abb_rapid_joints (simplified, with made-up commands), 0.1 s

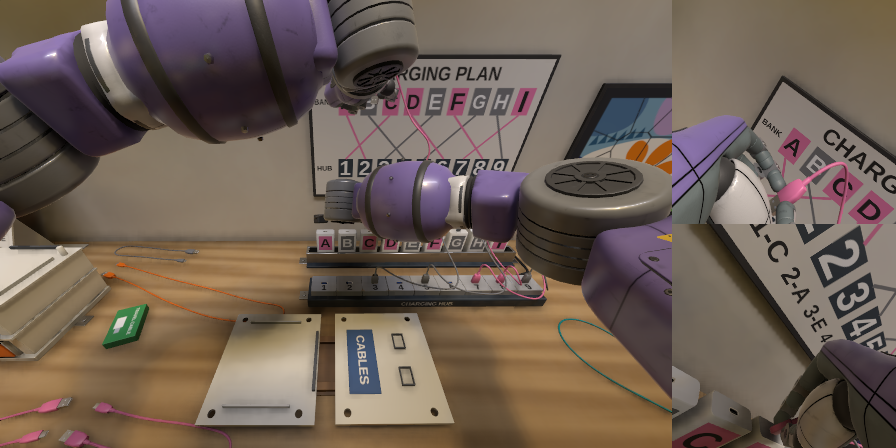R joints 128 12 -110 70 41 -90 82, 696 -135 112, 14 -50 -86, 87 -34 34, 0, tips 6 47 121, 16 57 126, 7 45 63, -10 44 56. L joints 140 15 -82 94 40 -84 150, 646 -69 402, 68 -60 -42, -67 -75 0, 4, tips 18 -33 107, 19 -59 108, 6 -45 63, -10 -43 55. Torso joints 341. Base. Head 0 33. Camera 198 1 441, 84 0 -54, 0 -100 0
T_ROB_R: MoveAbsJ [127.5,11.8,-110.1,70.3,41.3,-90.4,82.4], v10, fine, tool0;
T_ROB_R: g_MoveTo 0.0;
T_ROB_R: Set_thumb [6.3,46.8,120.7];
T_ROB_R: Set_index [16.3,56.8,125.9];
T_ROB_R: Set_middle [6.5,45.0,62.7];
T_ROB_R: Set_ring [-9.9,43.6,56.3];
T_ROB_L: MoveAbsJ [140.4,15.4,-81.7,93.9,39.9,-84.3,149.8], v10, fine, tool0;
T_ROB_L: g_MoveTo 3.9;
T_ROB_L: Set_thumb [18.3,-33.4,106.6];
T_ROB_L: Set_index [18.6,-59.5,107.5];
T_ROB_L: Set_middle [6.2,-45.1,62.7];
T_ROB_L: Set_ring [-10.0,-43.2,55.2];
Set_torso [340.7];
Set_base [0.0,0.0,0.0];
Set_head [-0.1,32.7];

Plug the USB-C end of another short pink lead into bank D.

T_ROB_R: MoveAbsJ [128.9,15.2,-111.1,74.5,43.1,-85.1,78.7], v200, fine, tool0;
T_ROB_R: Set_thumb [18.6,69.3,110.0];
T_ROB_R: Set_index [22.3,25.8,108.9];
T_ROB_R: Set_middle [6.5,45.0,62.5];
T_ROB_R: Set_ring [-9.9,43.6,55.3];
T_ROB_L: MoveAbsJ [140.3,15.2,-81.8,93.7,39.8,-84.2,149.7], v10, fine, tool0;
T_ROB_L: g_MoveTo 0.0;
T_ROB_L: Set_thumb [19.8,-42.6,102.5];
T_ROB_L: Set_index [20.2,-50.0,102.3];
T_ROB_L: Set_middle [6.2,-44.8,62.8];
T_ROB_L: Set_ring [-9.9,-43.2,55.2];
Set_base [-0.1,-0.2,0.0];
